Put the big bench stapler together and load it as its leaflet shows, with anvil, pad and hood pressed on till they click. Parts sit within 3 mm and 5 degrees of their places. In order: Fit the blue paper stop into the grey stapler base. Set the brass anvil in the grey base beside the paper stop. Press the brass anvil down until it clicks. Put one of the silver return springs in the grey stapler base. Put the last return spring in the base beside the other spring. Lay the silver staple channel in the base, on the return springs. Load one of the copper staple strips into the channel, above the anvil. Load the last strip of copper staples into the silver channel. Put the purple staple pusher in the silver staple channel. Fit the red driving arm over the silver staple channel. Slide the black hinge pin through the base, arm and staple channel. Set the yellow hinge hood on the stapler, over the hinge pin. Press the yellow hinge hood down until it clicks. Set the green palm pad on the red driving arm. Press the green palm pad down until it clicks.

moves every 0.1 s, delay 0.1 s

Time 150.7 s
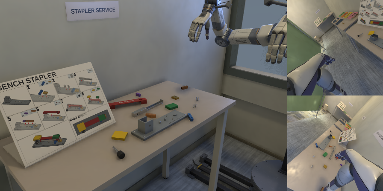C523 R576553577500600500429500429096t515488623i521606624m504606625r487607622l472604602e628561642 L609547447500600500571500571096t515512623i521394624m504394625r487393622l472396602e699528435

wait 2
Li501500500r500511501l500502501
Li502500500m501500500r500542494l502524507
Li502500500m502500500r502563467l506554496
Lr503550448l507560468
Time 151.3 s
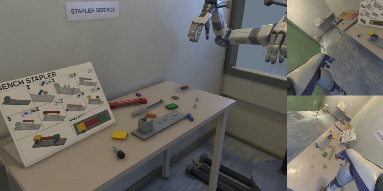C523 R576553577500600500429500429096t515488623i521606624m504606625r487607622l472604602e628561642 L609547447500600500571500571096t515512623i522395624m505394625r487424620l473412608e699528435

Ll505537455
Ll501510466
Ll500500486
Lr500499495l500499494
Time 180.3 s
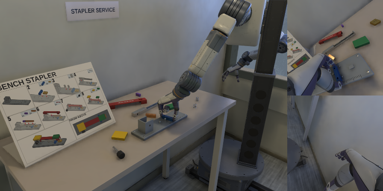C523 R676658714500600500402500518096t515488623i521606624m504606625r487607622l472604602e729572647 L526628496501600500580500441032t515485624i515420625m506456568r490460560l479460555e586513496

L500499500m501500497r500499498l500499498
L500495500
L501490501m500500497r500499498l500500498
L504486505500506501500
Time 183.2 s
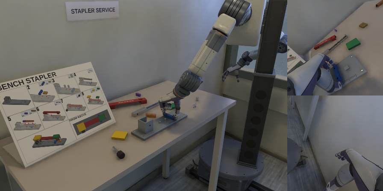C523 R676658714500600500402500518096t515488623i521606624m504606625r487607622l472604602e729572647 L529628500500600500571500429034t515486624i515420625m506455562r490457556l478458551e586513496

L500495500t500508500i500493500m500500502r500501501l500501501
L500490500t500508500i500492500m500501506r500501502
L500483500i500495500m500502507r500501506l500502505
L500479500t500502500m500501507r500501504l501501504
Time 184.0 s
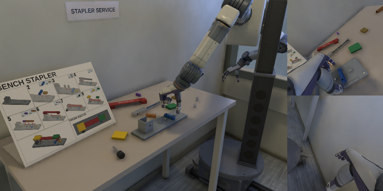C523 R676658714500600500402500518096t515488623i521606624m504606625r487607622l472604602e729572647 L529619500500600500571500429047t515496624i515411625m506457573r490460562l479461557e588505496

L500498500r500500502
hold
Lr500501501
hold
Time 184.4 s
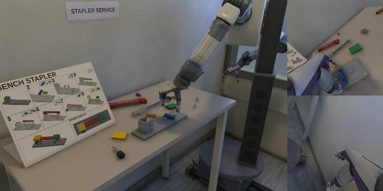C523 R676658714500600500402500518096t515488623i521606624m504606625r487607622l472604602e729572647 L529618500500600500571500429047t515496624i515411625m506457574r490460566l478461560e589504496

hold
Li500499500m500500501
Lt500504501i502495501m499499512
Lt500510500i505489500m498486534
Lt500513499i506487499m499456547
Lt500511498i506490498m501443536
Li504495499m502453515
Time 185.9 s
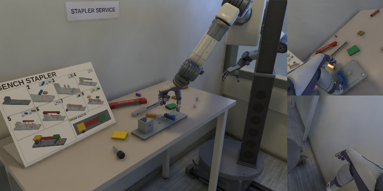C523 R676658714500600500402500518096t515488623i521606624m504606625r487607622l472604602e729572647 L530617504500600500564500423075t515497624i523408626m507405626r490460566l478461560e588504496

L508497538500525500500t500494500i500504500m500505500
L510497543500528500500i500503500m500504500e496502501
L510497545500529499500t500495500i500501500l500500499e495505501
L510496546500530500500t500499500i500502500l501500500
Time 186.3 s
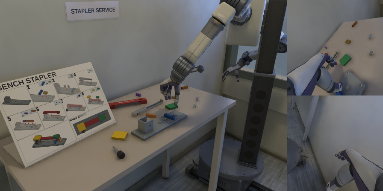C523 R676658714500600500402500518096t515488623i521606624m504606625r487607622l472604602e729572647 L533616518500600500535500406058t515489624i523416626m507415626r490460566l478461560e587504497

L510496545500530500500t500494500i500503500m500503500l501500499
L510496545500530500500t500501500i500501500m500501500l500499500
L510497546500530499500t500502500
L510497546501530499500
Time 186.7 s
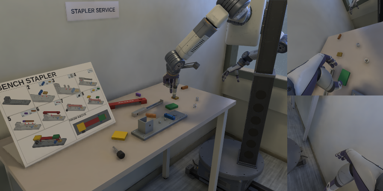C523 R676658714500600500402500518096t515488623i521606624m504606625r487607622l472604602e729572647 L537615537500600499493499400051t515485624i523419626m507419626r490460566l479461559e584506498

L510498545501530499500
L510502543500529500500
L510506541500528500500
L507510532500524500500
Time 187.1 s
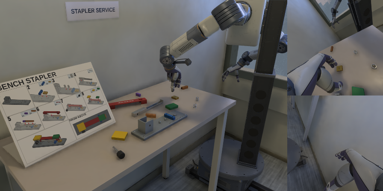C523 R676658714500600500402500518096t515488623i521606624m504606625r487607622l472604602e729572647 L542614556501600500452500412054t515488624i523419626m507418626r490460566l478460559e580520498

L504514523500520500500
L502516513500513500500
L501515506500507500500
L501511501
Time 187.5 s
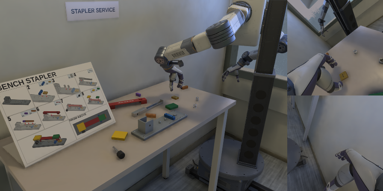C523 R676658714500600500402500518096t515488623i521606624m504606625r487607622l472604602e729572647 L544619566500600500429500430054t515488624i523419626m507418626r490460566l478460559e577538502

L501506500
hold
L500501500
hold
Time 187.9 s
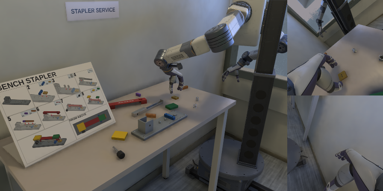C523 R676658714500600500402500518096t515488623i521606624m504606625r487607622l472604602e729572647 L544622567500600500427500431054t515488624i523419626m507418626r490460566l478460559e576541503

hold
hold
L500503500t500495500i500505500m500505500
L499508499
L499514499t500495500i500505500m500506500
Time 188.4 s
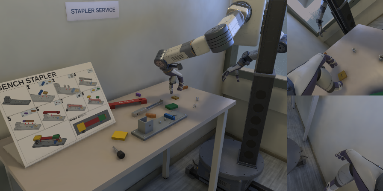C523 R676658714500600500402500518096t515488623i521606624m504606625r487607622l472604602e729572647 L544623567500600500427500431050t515486624i523421626m507421626r490460566l478460559e576541503

L499517499500501501500t500496500i500506500m500506500
L500517500t500496500i500506500m500506500
L500514500500500500500t500496500i500506500m500506500
L500510500t500496500i500506500m500506500
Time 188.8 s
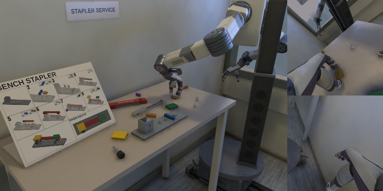C523 R676658714500600500402500518096t515488623i521606624m504606625r487607622l472604602e729572647 L543630566500600500427500432037t515481624i523428626m506429626r490460566l478460559e576545504

L500507500t500496500i500506500m500506500
Lt500496500i500506500m500506500
Lt500495500i500506500m500506500
Lt500495500i500506500m500506500
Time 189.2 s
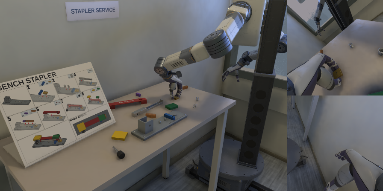C523 R676658714500600500402500518096t515488623i521606624m504606625r487607622l472604602e729572647 L544632566500600500427500432025t515476625i523436626m506436626r490460566l478460559e576547505

Lt500499499i500502499m500502499
Lt500492498i500504498m500503498r500499499
Lt501485496i499506498m499506497r500500497l501500498
Lt502481495i499508497m499508496
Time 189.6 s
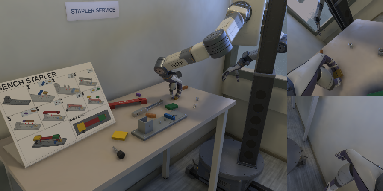C523 R676658714500600500402500518096t515488623i521606624m504606625r487607622l472604602e729572647 L543632566500600500427500432022t515475624i524438625m507438625r490460565l478460559e576547505

Lr500500497l501500497
Li499509498r500500497
Lm500508497r500500497l500500498
Lr500500497l500500498
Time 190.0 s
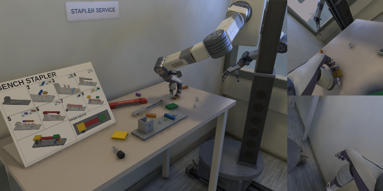C523 R676658714500600500402500518096t515488623i521606624m504606625r487607622l472604602e729572647 L543632566500600500427500432021t515474624i524438626m506438625r490460561l479460556e576547505

L500497500
L500492500i498509497r500499497l500499498
L499485497500496500500
L499481492500489500500l500499498
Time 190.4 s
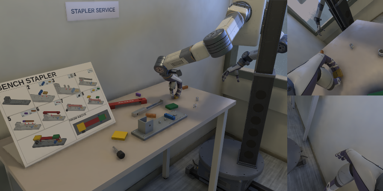C523 R676658714500600500402500518096t515488623i521606624m504606625r487607622l472604602e729572647 L543630566500600500427500431021t515474624i524438626m507438625r490460558l479460553e576546505

L499480483500482500500
L497482473501476500500r499499499l500499498
L495485465501473500500
L494489460500471500500
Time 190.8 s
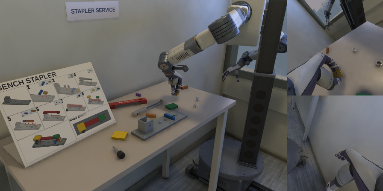C523 R676658714500600500402500518096t515488623i521606624m504606625r487607622l472604602e729572647 L542622558500600500449500414021t515474624i523438626m507438625r490459557l478458551e579531499

L494492458500469500500r500498499
L494494456500468500500
L494496455500469500500
L494496456500469500500
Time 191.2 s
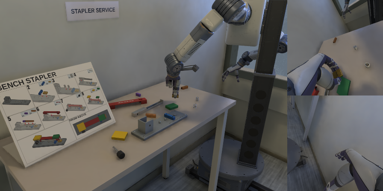C523 R676658714500600500402500518096t515488623i521606624m504606625r487607622l472604602e729572647 L540619541500600500490500400021t515474624i523438626m507438625r490457556l478458551e581509499

L494496456500469500500
L494497456500469500500
L494499458501470500500
L494502460501470500500
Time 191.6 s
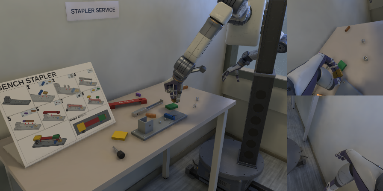C523 R676658714500600500402500518096t515488623i521606624m504606625r487607622l472604602e729572647 L537618522500600500534500406021t515474624i523438626m507438625r490457556l478458551e585502498

L495507464500473500500
L496512471500477500500
L498514482500483500500
L499514492499489500500
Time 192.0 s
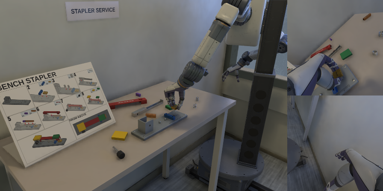C523 R676658714500600500402500518096t515488623i521606624m504606625r487607622l472604602e729572647 L536621508500600501565501424021t515474624i523438626m507438625r490457556l478458551e588503497

L499511498499494500500
L499508500
hold
hold
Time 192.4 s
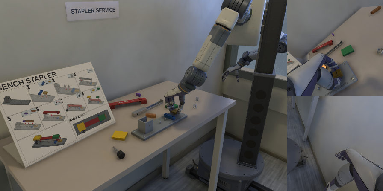C523 R676658714500600500402500518096t515488623i521606624m504606625r487607622l472604602e729572647 L535626507500600500571500429021t515474624i523438626m507438625r490457556l478458551e588506496

hold
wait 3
L500501500501500500500
L500503500
L500505500501500499500
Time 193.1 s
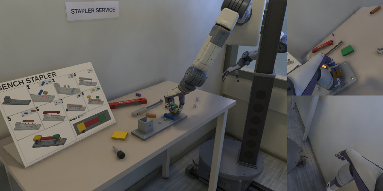C523 R676658714500600500402500518096t515488623i521606624m504606625r487607622l472604602e729572647 L535626507500600501571501429021t515474624i523438626m507438625r490457556l478458551e588507496

L500506501
L500506501
L500505500
L500504500
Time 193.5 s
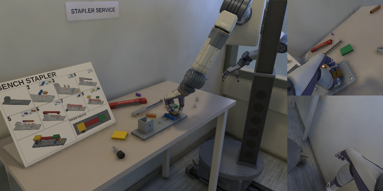C523 R676658714500600500402500518096t515488623i521606624m504606625r487607622l472604602e729572647 L535628507501600502571501429021t515474624i523439626m506438625r490457556l478458551e587509496

hold
L500500500
hold
L500500500
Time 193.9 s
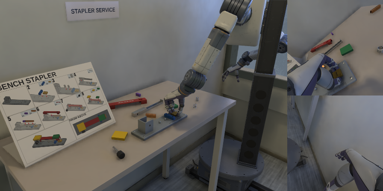C523 R676658714500600500402500518096t515488623i521606624m504606625r487607622l472604602e729572647 L535628507500600502571501429021t515474624i523439626m506438625r490457556l478458551e587509496

Lm499507498
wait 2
L500500500t501488497i499506498m500505498
Lt500497500i500501500m500501500
L500499500t500502500i500499500m500498500
L500498500t500503500i500497500m500496500
L500496500t500506500i500491500m500491500r500501501l500500501
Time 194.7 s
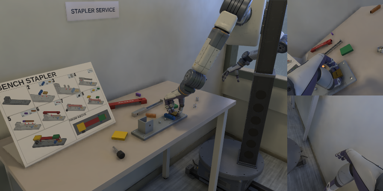C523 R676658714500600500402500518096t515488623i521606624m504606625r487607622l472604602e729572647 L535628507500600502571501429024t515476624i523437626m506437626r490457556l478458551e587509496

L500493500t500507500i500489500m500491500r500502504l500502504
L502492499t500502500i500493500r500501503l500501503
L504493497499500501500t500498500r500501506l501502505
L508495491l501500503
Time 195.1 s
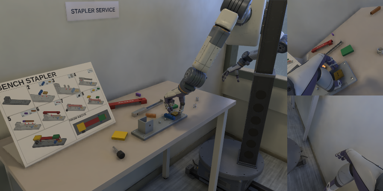C523 R676658714500600500402500518096t515488623i521606624m504606625r487607622l472604602e729572647 L535626507501600501571501429039t515482624i523427626m506428626r490459559l478460554e587507496

L512498487r500500504l500500503
L512501488r500500502l500500502
L508503492r500500502
L504505496
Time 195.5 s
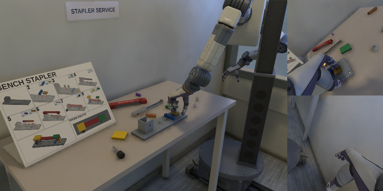C523 R676658714500600500402500518096t515488623i521606624m504606625r487607622l472604602e729572647 L539625503500600501571501429037t515479624i523427626m506427626r490459564l478460558e589505496

L501507499l501500501
L500509500r500501501
L501512500
L501516499i500499500
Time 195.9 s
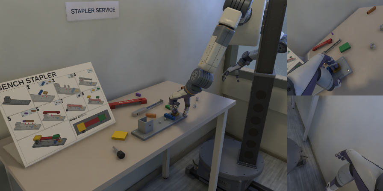C523 R677659714500600500402500518096t515488623i521606624m504606625r487607622l472604602e729572647 L540626502499600501571502429036t515479624i523428625m506428625r490459565l479460559e589506496

L501520499m501498500l500501501
Li501497500m501497501
Li501496501m501496501
Li501495502m501495502
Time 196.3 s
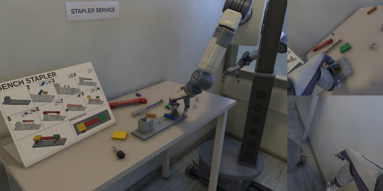C523 R677659715499600500402499518096t515488623i521606624m504606625r487607622l472604602e729572647 L540627503497600502571504430034t515479624i523430624m506430624r490460566l479461560e588508496

Lm500494503
Li500494503
L503514498t500504500i500490503m500489503
L502509499i500489503m500488503
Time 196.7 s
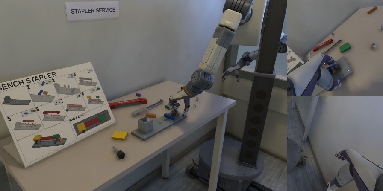C523 R677659715499600500402499518096t515488623i521606624m504606625r487607622l472604602e729572647 L540627503497600503571504430035t515479624i524429624m506429624r490460566l479461560e588508496

L502500500497501497500i501489502m501488503
L502487504498503497500i501490502
L506477514499505498500i501492501
L516472527499508499500i500503499m500503499
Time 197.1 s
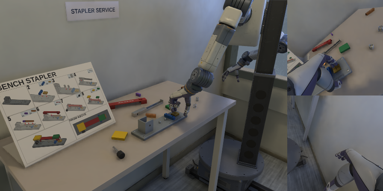C523 R676658714500600500402500518096t515488623i521606624m504606625r487607622l472604602e729572647 L541623503500600501569501428051t515483624i524417627m507417627r490460566l479461560e589505496

L524478540499511500500i499506498m499506498
L528485546500512500500i499506499
L528492548500512500500m500503499
L529495549500513500500i500501500
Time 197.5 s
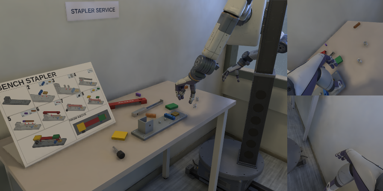C523 R677658714500600500402500518096t515488623i521606624m504606625r487607622l472604602e729572647 L551615519500600500558500418046t515483624i523423625m506422625r490460566l479461560e594494498

L530495551500513500500m500501500
L530495551501512499500
L529497550501512499500
L528500548500512500500
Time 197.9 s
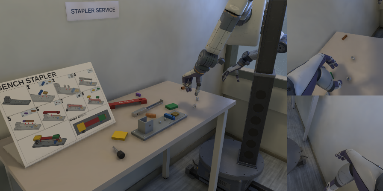C523 R677658714500600500402500518096t515488623i521606624m504606625r487607622l472604602e729572647 L563613540500600500542500409045t515483624i523424625m506423625r490460566l479461560e596490498

L524506541500511500500
L520512533501509500500
L514516523501507500500
L506517512500504500500
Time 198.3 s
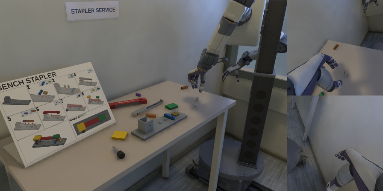C523 R676658714500600500402500518096t515488623i521606624m504606625r487607622l472604602e729572647 L572616556500600500529500404044t515483624i523424625m506423625r490460566l479461560e595496496

L501514504
L500509500
L500504499
hold
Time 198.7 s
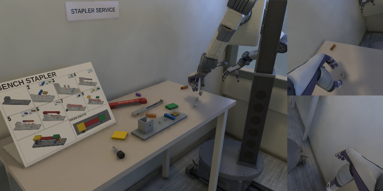C523 R676658714500600500402500518096t515488623i521606624m504606625r487607622l472604602e729572647 L573621558500600500526500404044t515483624i523424625m506423625r490460566l479461560e593503495

L500501500
hold
hold
hold
L500503500500501500500t500495500i500505500m500505500
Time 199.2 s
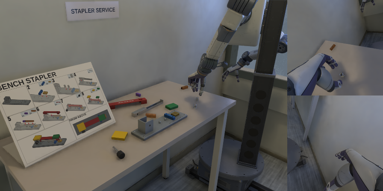C523 R676658714500600500402500518096t515488623i521606624m504606625r487607622l472604602e729572647 L573621558500600500526500404044t515483624i523424625m506423625r490460566l479461560e593503495

L500508500
L500514500t500495500i500505500m500505500
L500517500t500496500i500505500m500505500
L500517500t500496500i500505500m500505500
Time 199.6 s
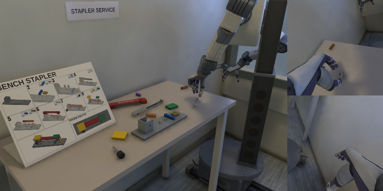C523 R676658714500600500402500518096t515488623i521606624m504606625r487607622l472604602e729572647 L573624558500600500526500403035t515479624i523429625m506428625r490460566l479461560e592507495

L500515501t500496500i500505500m500505500
L500511501t500496500i500505500m500505500
L500507500t500495500i500505500m500505500
Lt500495500i500505500m500505500
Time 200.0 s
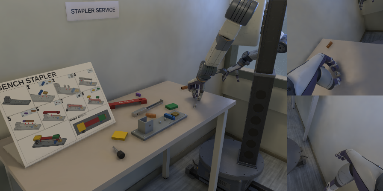C523 R676658714500600500402500518096t515488623i521606624m504606625r487607622l472604602e729572647 L573631558500600500525500403024t515474625i523435625m506435625r490460566l479461560e591513494

Lt500495500i500505500m500505500
Lt500495500i500505500m500505500
Lt500495500i500506500m500505500
Lt500495500i500506500m500505500
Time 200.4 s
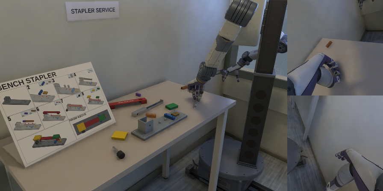C523 R676658714500600500402500518096t515488623i521606624m504606625r487607622l472604602e729572647 L573631558500600500526500403012t515468625i524441626m506441625r490460566l479461560e591514494

Lt500498499i500501499m500501499
Lt501493497i499502498m500502498r500500499l500499499
Lt501488496i499504498m500504498r500500497l501500497
Lt501487496i499505498m500505498l501500497
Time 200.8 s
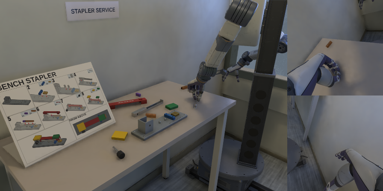C523 R676658714500600500402500518096t515488623i521606624m504606625r487607622l472604602e729572647 L573631558500600500526500403009t515467624i524443625m506443625r490460566l479461560e591514494

Lt501489497i499506498r500500497l501500497
Lm499506497r500500497l501500497
Lr500500497
Lr500500497l500500498
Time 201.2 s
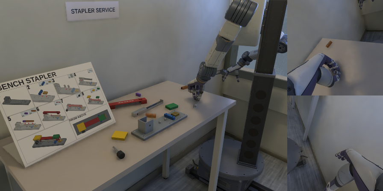C523 R676658714500600500402500518096t515488623i521606624m504606625r487607622l472604602e729572647 L573631558500600500526500403007t515465624i524443625m507443625r490460562l479461556e591514494

L500497500
L500492500m500504498r500499497l500499498
L497485497500499500500
L493479490500497500500
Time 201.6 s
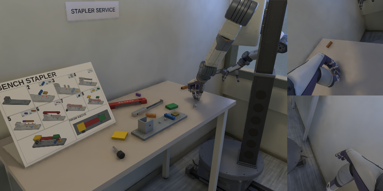C523 R676658714500600500402500518096t515488623i521606624m504606625r487607622l472604602e729572647 L573630558500600500525500403007t515465624i524443625m506444625r490460559l479461553e592512494

L485478481500494500500r499499499l500499499
L477481471500493500500
L470487463501492500500
L466492457501491500500i498507498r500499499l500499499
